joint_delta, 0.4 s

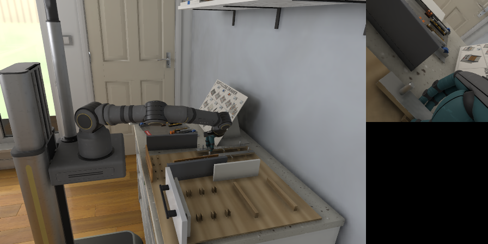R joints 27 79 57 49 -20 69 -89, 592 57 29, 0 0 -100, 0 100 0, 20, tips 13 23 104, 19 56 105, 6 56 105. Torso joints 494. Base. Camera 177 -1020 627, 23 90 -37, 97 -24 2

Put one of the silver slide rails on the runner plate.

R585457521666486435524485t501510498i499495499m500495498
